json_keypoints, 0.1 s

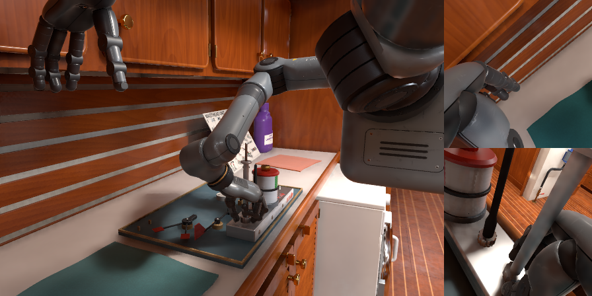R 378 -55 62, 14 -28 -95, -82 -58 5, 26, tips 16 26 123, 26 69 125, 6 67 124, -13 40 62. L 429 336 396, 0 0 -100, -100 0 0, 96, tips 17 13 122, 29 -106 123, 6 -107 125, -18 -107 121. Base. Camera 48 630 390, 49 -85 -20, -87 -50 -1
{"right": {"points": [361.6, -21.6, 176.3, 396.7, -42.0, 61.1, 359.4, -68.4, 63.5], "thumb": [16.1, 25.6, 123.2], "index": [25.5, 68.9, 124.8], "middle": [5.6, 66.9, 123.9], "ring": [-13.2, 40.1, 61.8]}, "left": {"points": [428.4, 336.5, 515.9, 370.8, 336.1, 395.7, 486.8, 336.1, 396.1], "thumb": [16.9, 12.6, 122.0], "index": [29.1, -106.0, 123.5], "middle": [5.6, -106.9, 124.6], "ring": [-18.0, -107.0, 121.0]}, "base": [0.0, 0.0, 0.000]}

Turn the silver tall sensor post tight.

{"right": {"points": [350.4, -28.2, 177.0, 391.0, -37.4, 62.1, 362.8, -73.9, 64.3], "thumb": [16.0, 25.4, 123.1], "index": [25.4, 69.0, 124.8], "middle": [5.6, 67.6, 124.7], "ring": [-13.2, 40.1, 63.7]}, "left": {"points": [427.9, 335.2, 516.8, 370.4, 334.9, 396.6, 486.4, 334.8, 397.1]}}
